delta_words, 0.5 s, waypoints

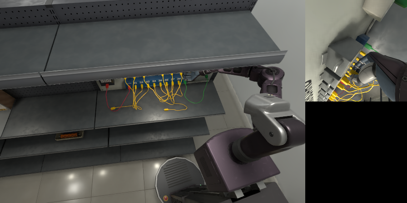R 185 750 649, -99 5 14, 7 99 11, 9, tips 12 29 104, 17 51 105, 3 51 105, -11 46 101, -23 48 92. Base. Camera 2001, -1 87 50, 100 1 0

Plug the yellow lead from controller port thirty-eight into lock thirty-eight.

R away 4 tipaway 0 close 9t501518493i500489496m500493497r500498500 B500500500
